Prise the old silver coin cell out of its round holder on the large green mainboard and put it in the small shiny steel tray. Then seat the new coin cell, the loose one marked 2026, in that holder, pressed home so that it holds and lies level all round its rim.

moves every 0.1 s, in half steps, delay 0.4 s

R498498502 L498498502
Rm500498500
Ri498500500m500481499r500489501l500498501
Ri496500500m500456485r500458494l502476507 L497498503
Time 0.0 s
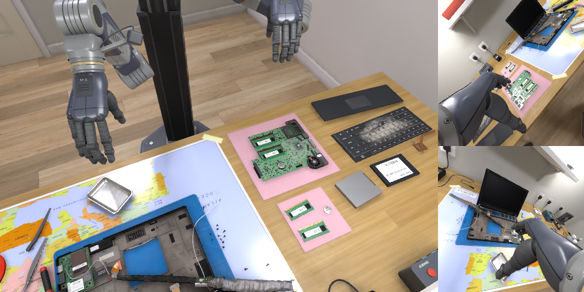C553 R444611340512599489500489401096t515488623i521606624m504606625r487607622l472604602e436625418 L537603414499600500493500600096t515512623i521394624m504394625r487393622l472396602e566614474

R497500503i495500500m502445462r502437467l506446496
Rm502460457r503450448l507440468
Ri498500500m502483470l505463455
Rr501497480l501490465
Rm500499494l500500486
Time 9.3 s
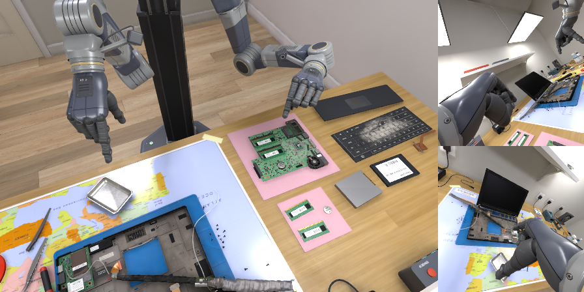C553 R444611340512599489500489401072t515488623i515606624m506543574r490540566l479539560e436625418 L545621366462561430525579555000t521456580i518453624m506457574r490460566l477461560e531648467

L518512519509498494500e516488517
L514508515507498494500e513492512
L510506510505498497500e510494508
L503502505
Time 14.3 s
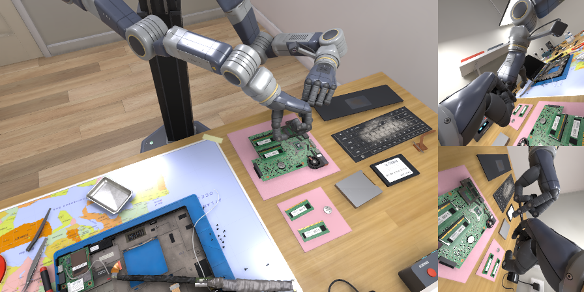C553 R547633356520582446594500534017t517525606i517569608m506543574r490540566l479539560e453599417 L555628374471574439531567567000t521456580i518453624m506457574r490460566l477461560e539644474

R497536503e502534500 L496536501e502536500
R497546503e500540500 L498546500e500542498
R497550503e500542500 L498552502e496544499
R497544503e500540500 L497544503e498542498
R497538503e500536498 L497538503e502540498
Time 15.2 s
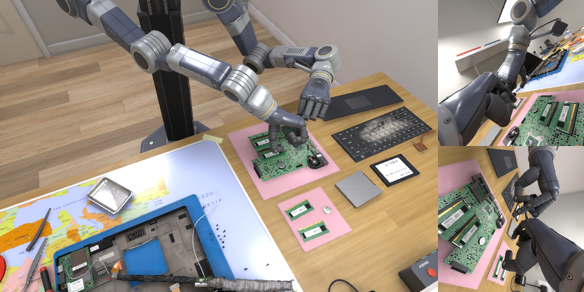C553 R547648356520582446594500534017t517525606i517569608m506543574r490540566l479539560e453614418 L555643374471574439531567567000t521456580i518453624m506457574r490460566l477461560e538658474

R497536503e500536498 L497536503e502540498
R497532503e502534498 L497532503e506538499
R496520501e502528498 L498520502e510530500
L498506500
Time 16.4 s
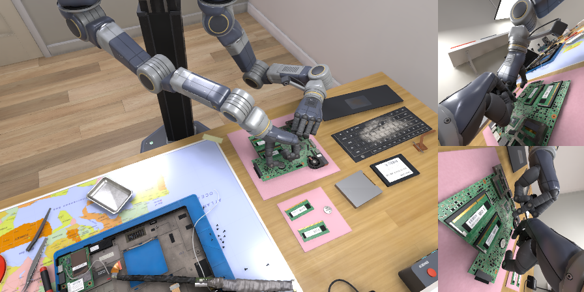C553 R547663356520582446594500534017t517525606i517569608m506543574r490540566l479539560e453629418 L555658374471574439531567567000t521456580i518453624m506457574r490460566l477461560e539674474

R495506503 L497522503
R497504503 L496516501
R497504503 L498514500
L498522502
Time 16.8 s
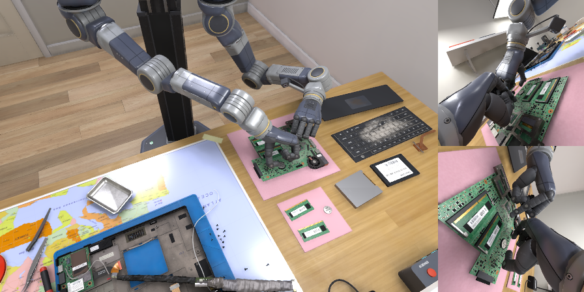C553 R547664356519582446594500534017t517525606i517569608m506543574r490540566l479539560e452630418 L555662374472575440531567568000t521456580i518453624m506457574r490460566l477461560e537675474

R497500503 L498532502i499500500
L498530500
Lt500502501i500503499
L499528496
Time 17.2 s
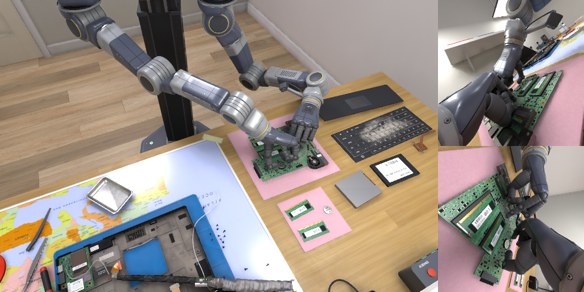C553 R547665356520582446594500534017t517525606i517569608m506543574r490540566l479539560e452631418 L555665374472574439531567567000t521456580i518451625m506457574r490460566l477461560e535676474

Lt501503502i501505498
R500500500 Li501506498
Lt501504502i501505498
R502504500 Li501506498
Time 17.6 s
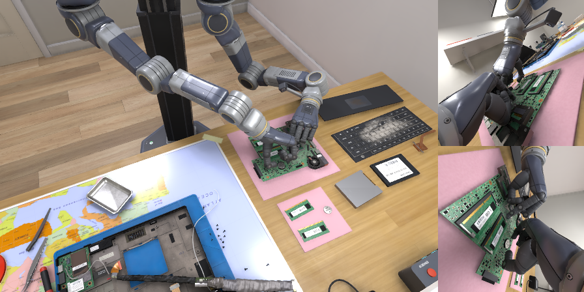C553 R546665357520582446594500534017t517525606i517569608m506543574r490540566l479539560e452631418 L555666375473575440532566568000t521453579i517448626m506457574r490460566l477461560e535676474

R503506497 Lt500505502
R503506497 Li501507498
R502504500 Lt500506503i501508498
R500506500
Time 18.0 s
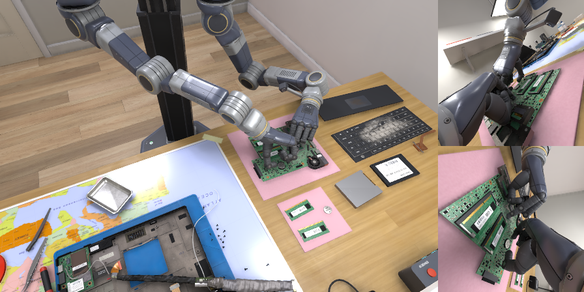C553 R546666357520582446594500534017t517525606i517569608m506543574r490540566l479539560e452631418 L555666375473575440532566568000t521453579i517448626m506457574r490460566l477461560e535676474

R500510500 Lt500506503i501509497
hold
Lt501506503
Ri499501500 Li501509497
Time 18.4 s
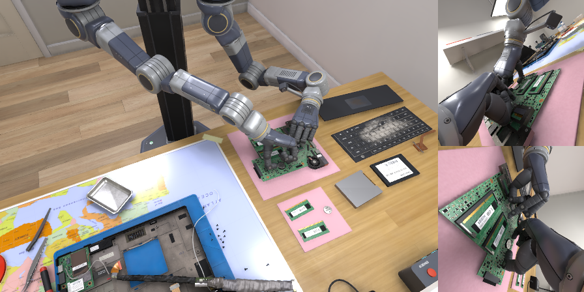C553 R547667356520582446594500534017t517525606i517569608m506543574r490540566l479539560e452630418 L555666375473575440532566568000t521454579i517450625m506457574r490460566l477461560e535676474

Ri499501501 Lt501506503
Rt500500501i500500501 Lt500507503i502510496
R502504500t500504501i500496501
Rt500505500
Ri501495500
R500506498i501495500 Li501511496
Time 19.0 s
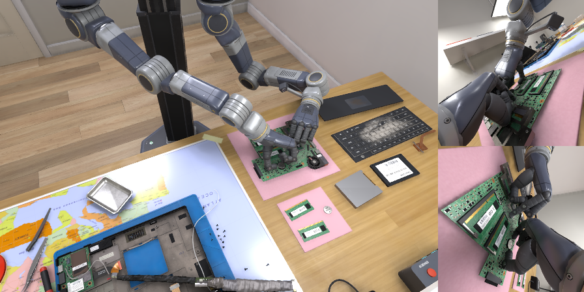C553 R547667356520582446594500534016t517525606i517569607m506543574r490540566l479539560e452631418 L555666375473575440532566568000t521455580i517451625m506457574r490460566l477461560e536676474

Ri501495500 Li501510496
Rt500502500i500495500 Lt500507504i502511496
Rt501503500i499500500 Li502511496
Rt501502499i501496499
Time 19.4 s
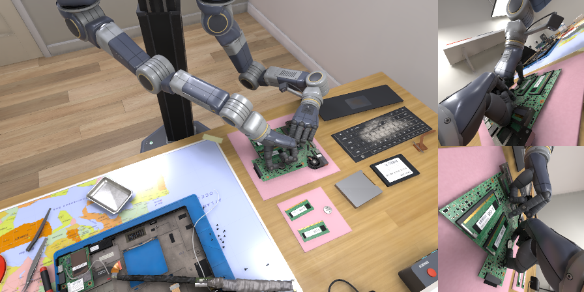C553 R547667356520582446594500534009t517530606i518564608m506543574r490540566l479539560e453630418 L555666375473575440532566568000t521455580i517451625m506457574r490460566l477461560e536676474

Rt501509496i502489495m500500497r500500497l500500498 Li502511496
Rt502516492i503483491l501500497 Lt500508504i502511495
Rt502517491i503483490m500500497r500500497 Li502512495
Rt503519490i504482490m500500497r500500497l501501497
Rm500500497r500500497 Li502513495
R500506502500498500500m500500497r500500497l500500498
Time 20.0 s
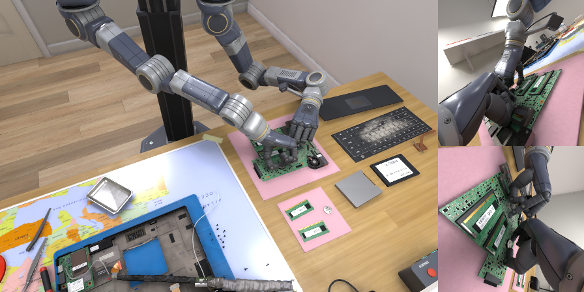C553 R547667356520582446594500534007t517531606i518562607m506543572r490540565l478539559e452630418 L555666375473575440532566568000t521455580i517451625m506457574r490460566l477461560e536676474

R500506500m500500497r500500497l500500498 Li502512495
hold
Rm500500497r500501497l500501498
Li502512495
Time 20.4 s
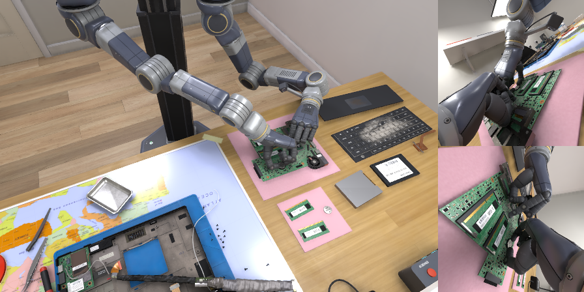C553 R547667356520582446594500534006t517531606i518562608m506543569r490540561l479540555e452630418 L555666375473575440532566568000t521456580i517452625m506457574r490460566l477461560e536676474

hold
Ri504481489m500501498r499501499l500501499
hold
R500504500
R500502500r500502499l500500499
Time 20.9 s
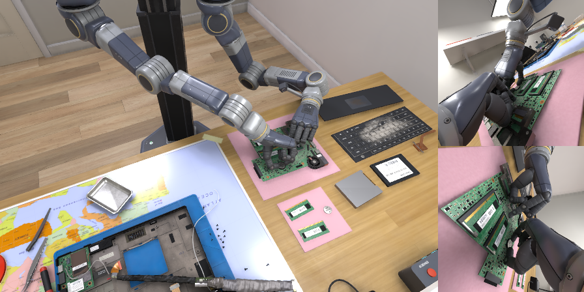C553 R547667356521582446594499535007t517532606i518562608m506544563r490541557l478542552e452631418 L555666374473575440532566568000t521456580i517452625m506457574r490460566l477461560e536676474

R500500500
R500496500
R500494500 L500532502
R502490500 L500536502
R502488498 L500538500i502513495
R500488500 L500542500
R502492500t501514492i503486491m500501499 Lt501507504
R504490499t500509495i502490494r500501499l500501499 Li502511495
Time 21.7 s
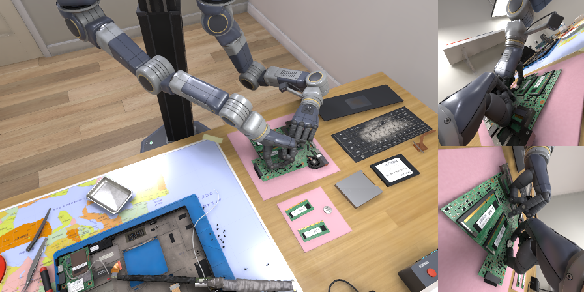C553 R547667356520582447594500535007t517532607i518562608m506545563r490543556l478542551e452630418 L555666375473575440532566568000t521456580i517452625m506457574r490460566l477461560e535676474

R504486499t500508496i502491495l500501500 Li502513495
R502484500 L498542500
R498478498 L498522498498500502500t500508505
R489474494 L498492498
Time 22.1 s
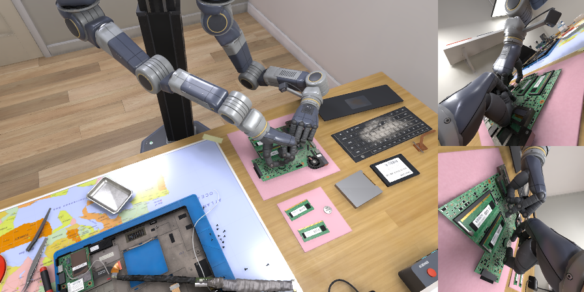C553 R546664356521582446594499535007t518531607i518562608m506545562r490543556l478542551e452629417 L555666375473575440532566568000t521456580i518452625m506457574r490460566l477461560e535676474

R480474492 L502466510t500507504e510494506
R472472494 L508448527t500503501i502510495
R471474496 L517440551t499498497i499497501
R474484495 L526444572t499497497i499493503e509490512
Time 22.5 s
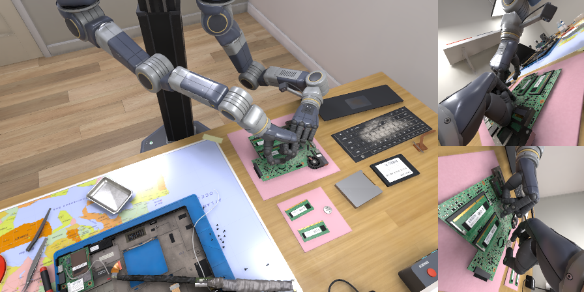C553 R546660356521582446594499535008t518531607i518561608m506546562r490544555l478542550e452630417 L555665374473576441532565569000t521457582i518453624m506457574r490460566l477461560e536676474

R485494497 L530460573i499495502e501498504
R494498499 L525476558t500498498i499494502e499500494
L514488536e501500494
L503494516i500498501e501500496
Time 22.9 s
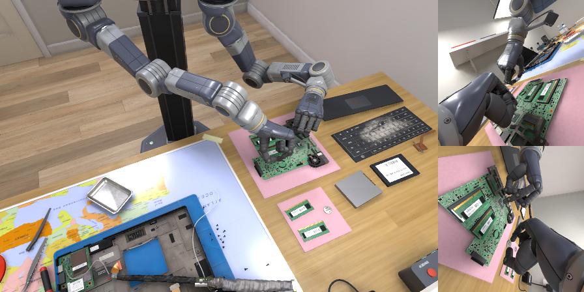C553 R541655354521582446594500535008t518531607i518561608m506546562r490544555l478543550e450633416 L559655382473575440531566568000t521459583i519461621m506457574r490460566l477461560e539673477

hold
R497498503 Li500501500
Li499499501
hold
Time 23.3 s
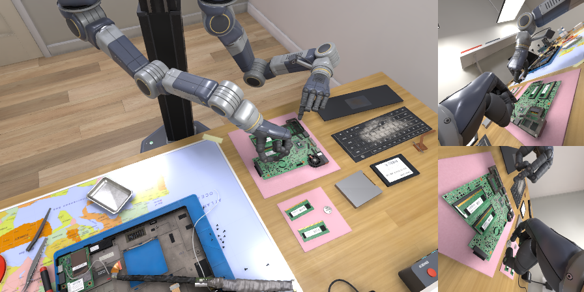C553 R540654353520582446594500535008t518531607i518561608m506546562r490544555l478543550e450633416 L564650393473574439531567568000t521456580i517453624m506457574r490460566l477461560e539674476

hold
R498500502
R500500502 L500500500
hold
hold
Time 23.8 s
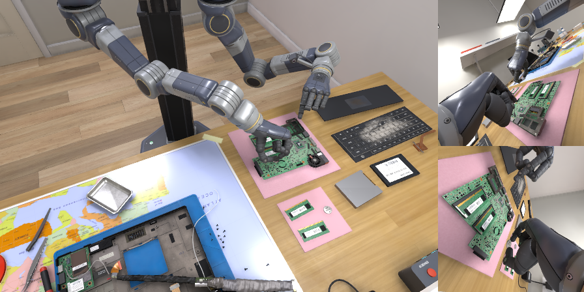C553 R540654353520582446594500535008t518531607i518561608m506546562r490544555l478543550e450633416 L564650393472575439531567568000t521456580i517454624m506457574r490460566l477461560e539674476

hold
Li500498501
Lt499500509i498488503
Lt498509530i498475505l501500500
Lt496533542i498457502
Lt495550532i499458498
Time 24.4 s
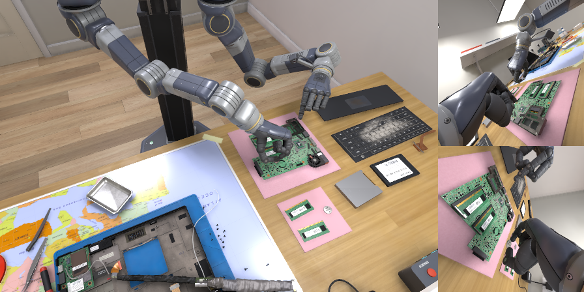C553 R540654353520582446594500535008t518531607i518561608m506546562r490544555l478543550e450633416 L564650392472575439531567568000t521456580i517453624m506457574r490460566l477461560e539674476

Lt497544514i500470496l501500500
Lt498526500i500483496
Lt499511498
hold
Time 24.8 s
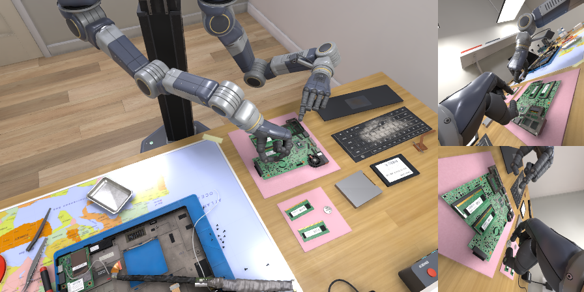C553 R540654353520582446594500535008t518531607i518561608m506546562r490544555l478543550e450633416 L564650392472575439531567568037t517485623i515411628m506457574r490460566l478461560e539674476

hold
R477496497500504500500 L498492492501500494500t500492501i500505501
R452492494500506500500t499507496i501493496m500500501r500499501l501499500 L499484478503498487500t500484502i500512501
R426494488500508500500t499506496 L499486459506498482500i500512501
R408494483500508500500 L502492444506498480500i500508498
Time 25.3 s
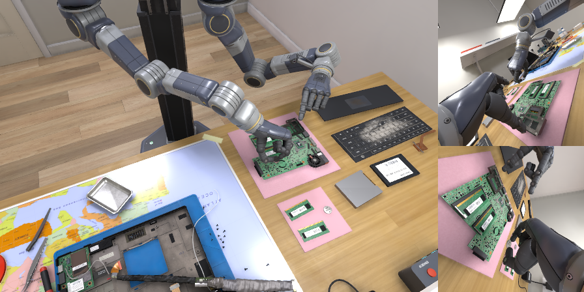C553 R540655353520582446594500535008t518531607i518561608m506546562r490544555l478543550e450633416 L564650392472575439531567568071t515512623i515396624m506457574r490460566l479461560e539674476

R400496483500510500500t500507496i501492496 L505498438506498478500i500509489
R398498483500510500500t501508496i502491495 L507502437506498478500i501511482
R398498483500510502500t501509495i502490494 L505504438506498478500t500514498i501510485e531474473
R400498483500510502500t501510495i502489494 L505506438505498476500t500513499i501510492e529474473
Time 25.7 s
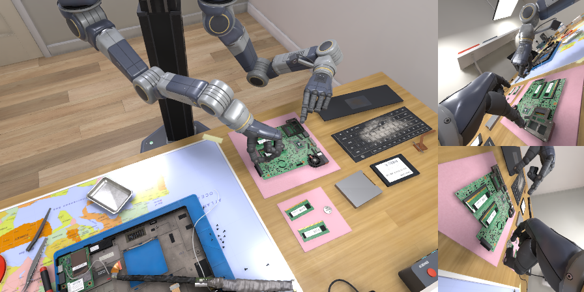C553 R529653351518582445595500531007t517531607i518562608m506546563r490543556l478542551e444644416 L565648386481579442537561570051t515498625i515409626m506457574r490460566l479461560e545670473

R400498483500510500500t500511494 L505506438505498476500i501510498e524474468
R400500483500510500500 L505506438506498478500t500491501i500499501e521474465
R398502483500510502500t501511494e471524500 L503508438506498478500t500497500i500502500e519476463
R400502483500510502500 L503510440506498478500t500491500i500503500e517476464
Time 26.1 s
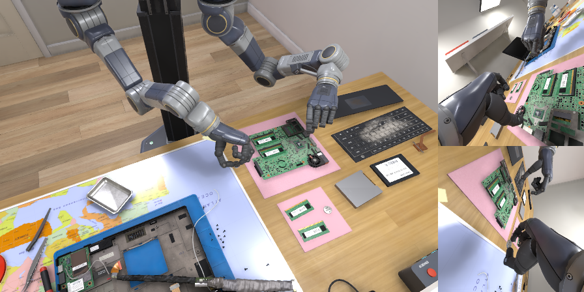C553 R507653347514582444597500524007t517531607i518562608m506546563r490543556l478542551e435654416 L567649371494584446546551573049t515503625i516423608m506457574r490460566l479461560e551665467

R400502483500510500500 L503512440506498478500t500493496
R400502483500508500500 L505510439505498476500t500491494
R400504483502508502500t501507496i502492496 L503512440505498476500t500492490
R400506483502510502500t500506497i501493497 L503514440504498479500t501487485i500501500
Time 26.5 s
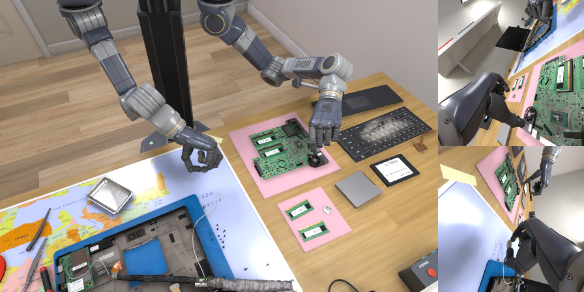C553 R485653343510582443599500516007t517531607i518562608m506546563r490543556l478542551e428660416 L569652357509586450553539576045t515502625i517428608m506457574r490460566l479461560e556659459

R400506483500510500500t500504497i501495497 L503516440506498478500t501488488
R402508482500510500500 L505516439505498476500t501490492
R402510482500510500500e472508496 L505516439505500476500t501493498
R404514484500510500500t500504498e475508497 L504520442506500478500t500497499
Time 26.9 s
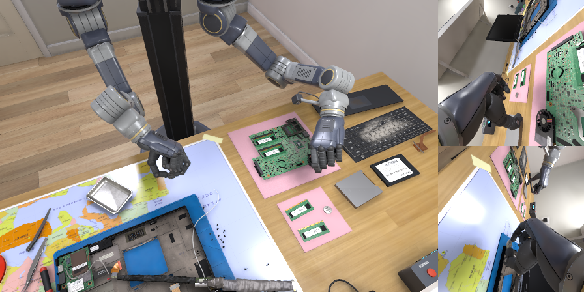C553 R463654339506582443600500510007t517531607i518562608m506546563r490543556l478542551e420664415 L570655343524585454557526578031t515490617i517431608m506457574r490460566l479461560e557653449

R417516487500510500500 L502520453506498478500t500499500
R432518490500510502500 L500520463504498479500t500500499i500502499
R454520494500508502500 L499518476502498483500t501495498i501506497m500500498r500500498l500499498e496488480
R473520498 L499514486503500487500t500499499i500501499m500499500r501500500l501500500
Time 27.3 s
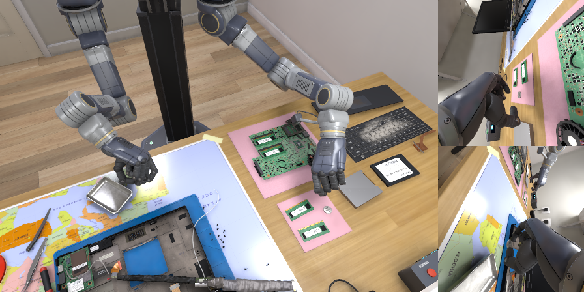C553 R442656335502582442600499502007t517531606i518562608m506546563r490543556l478542551e413666414 L573659330539582458560512579018t517477607i517432608m506457574r490460566l479461560e557647439

R488512501500502500500 L499506496t500496499i500503499m500500499r500500499l500500499
L498502500500500498500t500500501i499497501m500500501r500500501l500500501
Lm500500501
hold
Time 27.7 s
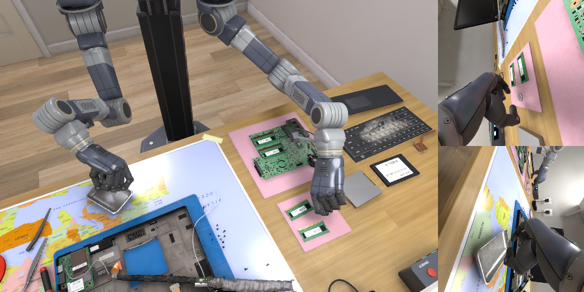C553 R429661333498582443600500496007t517531607i518562608m506546563r490543556l478542551e409668416 L573663322550577461560501580014t517474605i518435606m506457573r490460565l478461559e556645434

R498500500 L497498503i500499501
R498510500 L497504505
R497518503 L495510505
R497520503 L495512505
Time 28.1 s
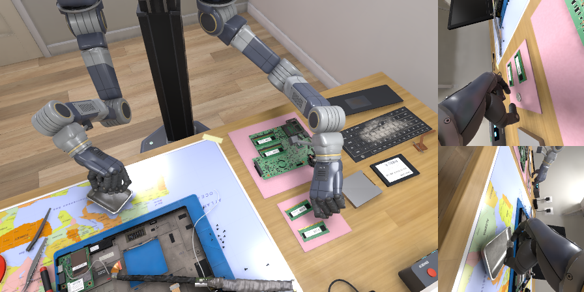C553 R428662333498582443600500496007t517531607i518562608m506546563r490543556l478542551e409668416 L574664322552576462560500580014t517474606i517433607m506457574r490460566l478461559e556645434

R498516502 L497508503
R498512502 L497506503
R498508502 L497504503
R498506502 L498504502
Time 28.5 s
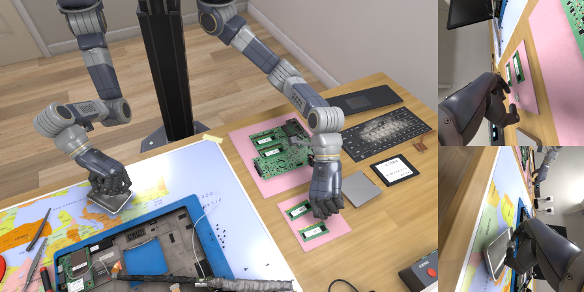C553 R428665333497582443600500495007t517531607i518562608m506546563r490543556l478542551e409670418 L573666322552577462560500580015t517474606i517432608m506456574r490460566l478461559e556646435

R498506502 L498506502
R498504500
hold
Rt501505497i501493497
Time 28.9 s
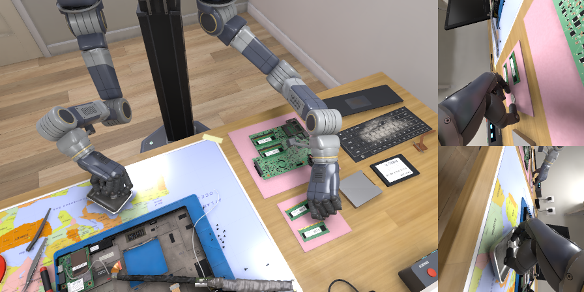C553 R428667333497582443600500495007t517531607i518562608m506546563r490543556l478542551e408671419 L573668322552577462560500580015t517474606i517432608m506456574r490460566l478461559e555647435

Rt501506497
Rt501505497i501494497 Lt500496500i500504500
R498500502t500502499i500498499 Lt501495500i501505500
R498494502t500499500i500501500 L500502502
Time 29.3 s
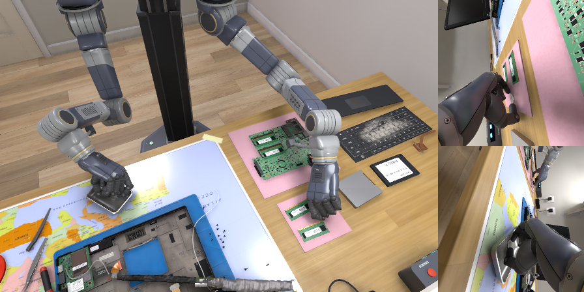C553 R428668333498582443600500496007t517531607i518562608m506546563r490543556l478542551e408671419 L573668322552576461560500580015t517474606i517432608m506456574r490460566l478461559e555647435

R498486500t500497500i500502500 Li501505500
R498480500t500496502i500504500 Li500505500
R498478502t500496500i499505500m500499504r500499502l500499503 Lt500504500i500505500
R498478502m500498507r500498506 Lt500501500i500501500
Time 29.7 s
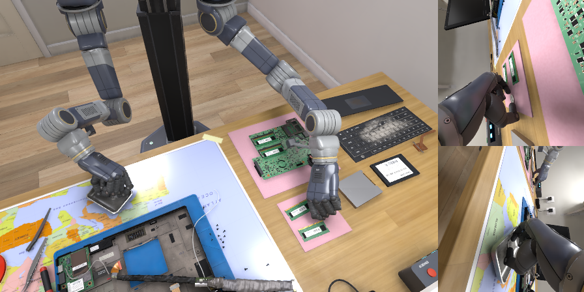C553 R428668333498582443600500495008t517531606i518562608m506546563r490543556l478542551e408671419 L573668322552576461560500580010t517470606i518435608m506456574r490460566l478461559e555647435

Rm500498507r500499505l501498506 Lt500496498i500503498m500500498r500500498l501500499
Rm500500506r500499503l501499503 Lt501491497i502507496m500500497r500500497l501500497
R500498500m500500504r500500502 Lt501490496i502509496m500500497
Rm500500503r500500502l500500502 Lm500500497r500500497l501500497
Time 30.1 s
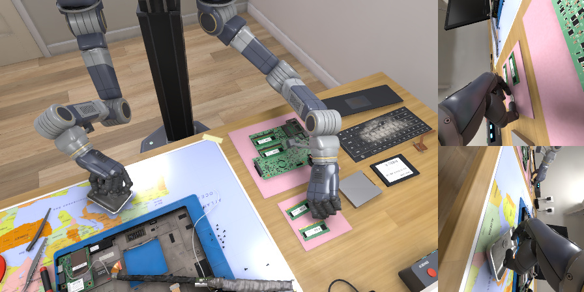C553 R428664333498582443600500495014t517527607i517567608m506545565r490542557l478541552e408669417 L573668322552576461560500580009t518471606i518439608m506456574r490460566l478461559e555647435

R498496502r500500502 Lm500500497r500500497
R498478509m500500501r500500502 L498496502m500500497l500500498
R495456515r500500502l500500502 L497488505m500500497r500500497l500500498
R489436535 L491478514500506498500t500493497i501509496m500500497l500500498
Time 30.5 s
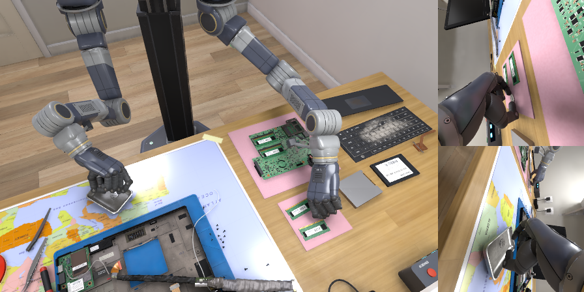C553 R428663333498582443600500495014t517526606i517568608m506544573r490541562l479539556e409669416 L573668322552576461560500580007t518469606i518438608m506456571r490460563l479461557e555647435

R483426555r500499501e510482481 L480470529500516498500t500496498i500506497m500500497r500499497l500499498
R482434559r500499501 L464470553500522500500t500497498m500500497l500499498
R485448554 L452476570500528500500m500499498
R487464544 L447484575500530500500r500499499l500499499
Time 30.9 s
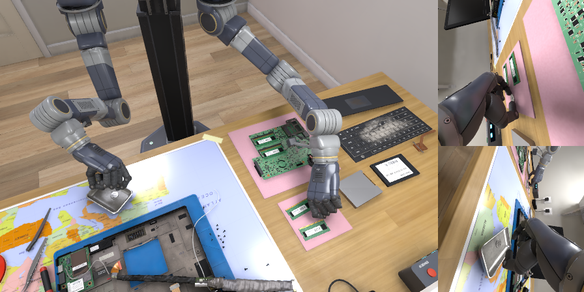C553 R427657335497582443600500496014t517526606i517568608m506543574r490541565l478539559e409666414 L573667323551577461560500580007t518469606i518438608m506456567r490460560l479461554e556647436

R490476531 L445488577500530502500t500495498i501507497m500499499e503524553
R493488516 L443494578502530502500t500494497i501507496r499499499l500499499e501522553
L445500577502530500500t500493497i502508496r499499499e494524548
L453504567500530500500t500492496i502509495e490524541
